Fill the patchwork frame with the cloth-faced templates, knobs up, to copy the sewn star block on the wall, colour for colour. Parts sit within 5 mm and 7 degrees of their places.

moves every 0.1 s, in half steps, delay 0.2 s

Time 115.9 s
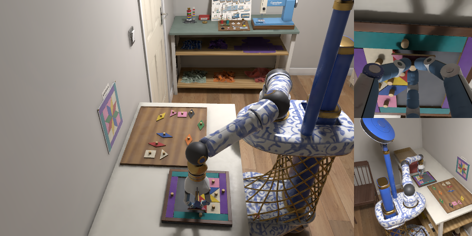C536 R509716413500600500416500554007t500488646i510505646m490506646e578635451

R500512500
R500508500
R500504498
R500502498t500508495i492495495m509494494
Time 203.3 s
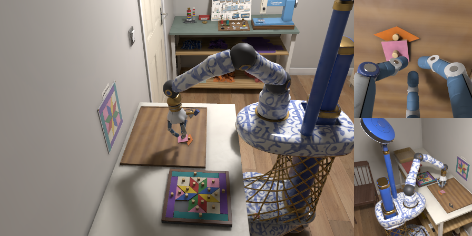C536 R496709509513599500447507416018t500483647i515509647m485508646e554605486

R499504520
R500502510502500498500
hold
hold
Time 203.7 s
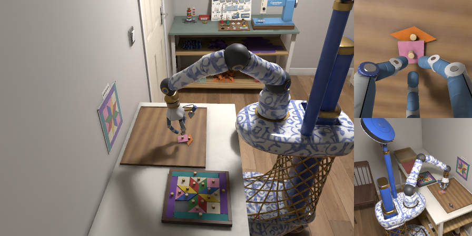C536 R496711515517598501448510415019t500483647i515509647m485509647e549607490

R504518500
R508538502
R508540502
R506532500t500503500i497498500m502499500
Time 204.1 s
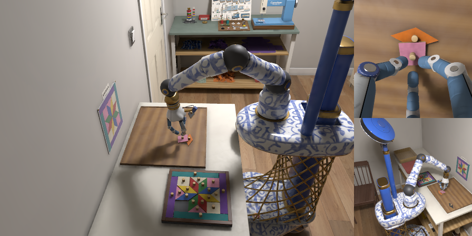C536 R496715515518598501448510415019t500483647i515509647m485509647e548608489

R504520500t500505500i496497500m504498500
R502514500t500505500i495497500e498508494
Rt500505500i495497500m504497500e500506494
Rt500505500i495497500m504497500
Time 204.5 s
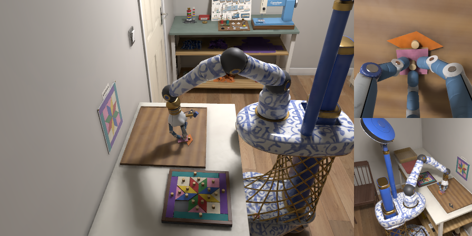C536 R497720516518598501448510415011t500487647i512507647m488507647e547611489

Rt500502499i497498499m502499499
Rt500505497i494496496m507497496
Rt500508495i490494493m511494493
Rt500509495i489494493m511494493
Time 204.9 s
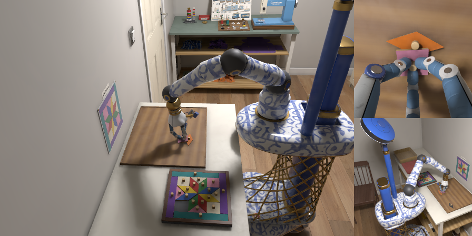C536 R497720515518598501448510415009t500488647i510506647m489506647e547611489

R500498500
R500492500
R500482500t500507496
R500476498
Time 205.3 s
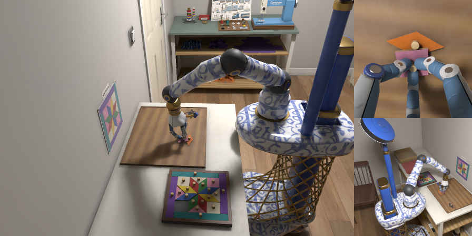C536 R497720515518598501448510415007t500489646i510506647m490506646e547611489

R500472492
R499474474500500502500
R500480452
R501488426500502504500e527498467
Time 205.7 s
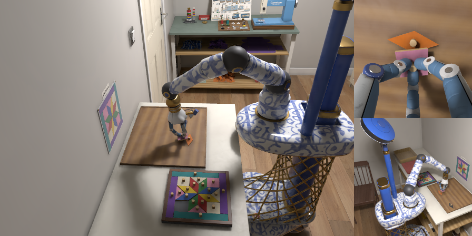C536 R497715514517598501448510415007t500489646i510505646m490506646e548608489

R498492404498504506500e532502459
R497496388498504506500e532508457
R499498382500504506500e532512457
R499500378500504506500e530516457
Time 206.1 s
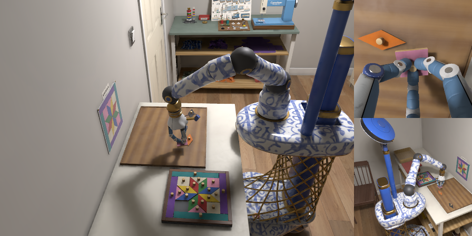C536 R497712497514599500447508416007t500489646i510505646m490506646e554607483

R499500378498504506500e526520459
R497500380498504506500e524524461
R499500380498504506500e523528463
R499500380498506506500e519532465
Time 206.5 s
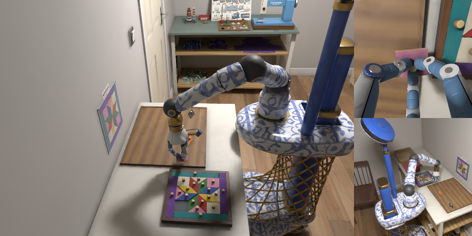C536 R496712468509600501444506418007t500489646i510505646m490506646e562612471

R499500380498506506500e515536467
R497500380498504506500e513542469
R497500382498504508500
R498502392
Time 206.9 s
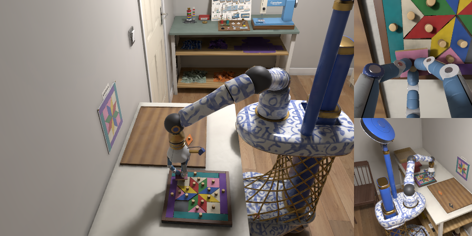C536 R495712443505600500440503420007t500489646i510505646m490506646e565620464

R500504404498502506500
R499506424
R498506444498502504500
R497506466
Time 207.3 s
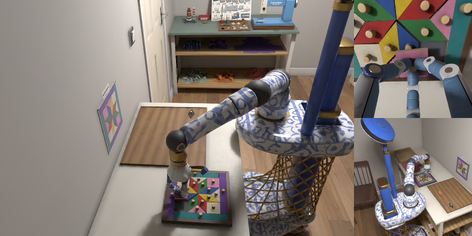C536 R495713424501600501439501421007t500489646i510505646m490506646e564629461

R499504480
hold
hold
hold
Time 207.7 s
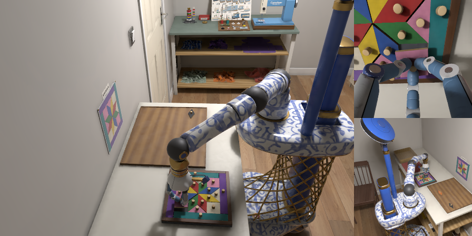C536 R495714417500600500438500421007t500489646i510505646m490506646e561635460

R500500500
R500502500500502500500
R500508500500508500500m509494495
R500514500500512500500
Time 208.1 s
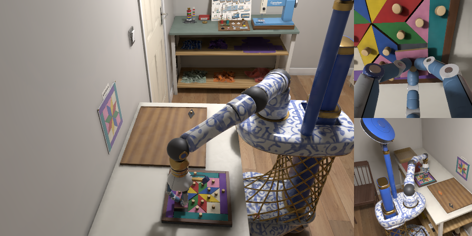C536 R495714417500600500438500422007t500489646i510505646m490506646e561635460

R500518500
R500516500500504500500
R500514500
R500514500
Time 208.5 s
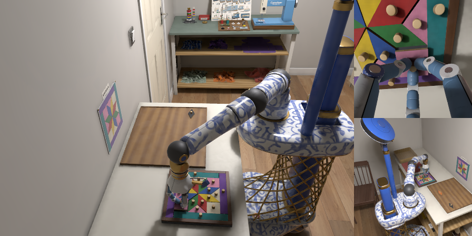C536 R495717417500600500433500425007t500489646i510505646m489506646e561637459

R500510502
R500504502
R500500500
hold
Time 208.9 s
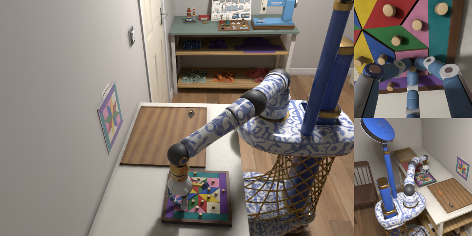C536 R495720417500600500433500426007t500489646i510505646m489506646e561638459

hold
R500500500
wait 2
R500500502500498500500t500506497i491496495m507495496
R500502502t500502499i497499499m503498499
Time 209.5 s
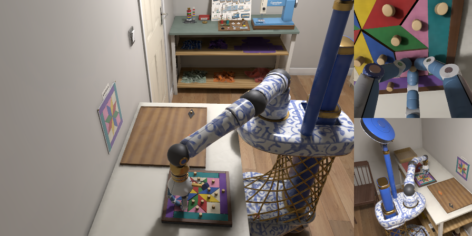C536 R495720417500600500433500426007t500489646i510505646m489506646e561638459

R500502500500498500500t500499500i501500500m500501500
Rt500499500i501501500m499501500
R500500500t500498500i502501500m498501500
R500498500t500498500i502502500m498501500
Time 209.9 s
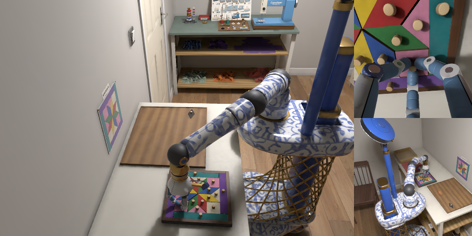C536 R494720417500600500434500425009t500487646i510506647m488506646e561638459

R500490500t500497500i503502500m497502500
R500480500i504502500m498501500
R502472500t500498500m499501500
R508466498i502501500e514486495
R522458493t500499500
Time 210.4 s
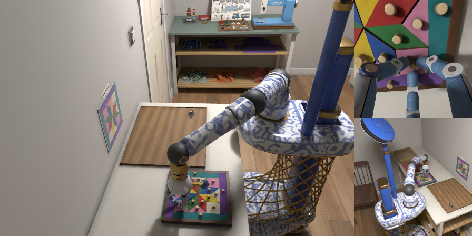C536 R494718417500600500434500425016t500484646i513508646m486508646e561637460

R539452486t500497500i502502500m497502500
R567444477t500491500i507504500m492505500
R589438468t500487500i511506500m489507500
R599436464
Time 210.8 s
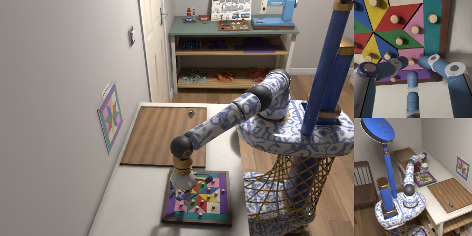C536 R499710415500600500434500425019t500483646i515509646m485508646e566631458

R601438464
R599446466502502500500e578460497
R601456466i501501500e576470497
R601476464e570480497
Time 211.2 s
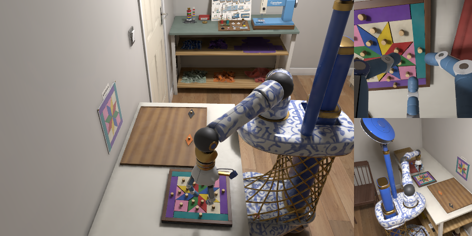C536 R521695407500600500434500425043t500470646i526514646m475515646e586617456

R597492466
R583500471
R565500477
R543500484
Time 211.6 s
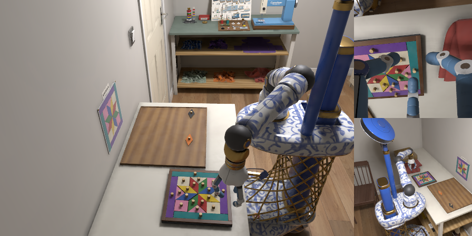C536 R539691401500600500434500425044t500470646i526515646m474515646e597613456

R526500491
R512500496
hold
hold
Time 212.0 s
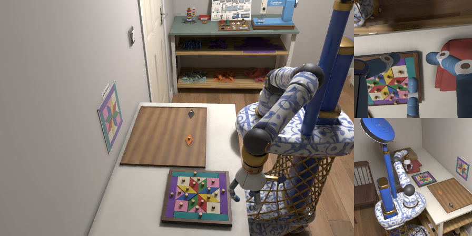C536 R550691397500600501434500425045t500470646i526515646m474515646e603612456

hold
hold
hold
hold
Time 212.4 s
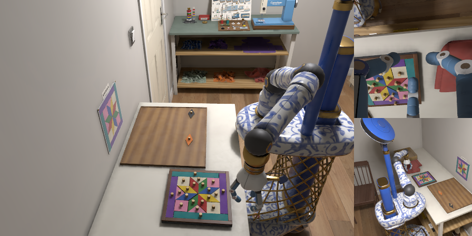C536 R550691397500600501434500425045t500470646i526515646m474515646e603612456

hold
hold
hold
hold
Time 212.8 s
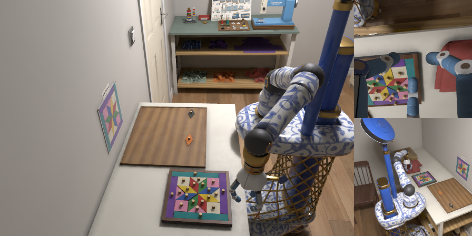C536 R550691397500600501434500425045t500470646i526515646m474515646e603612456

done
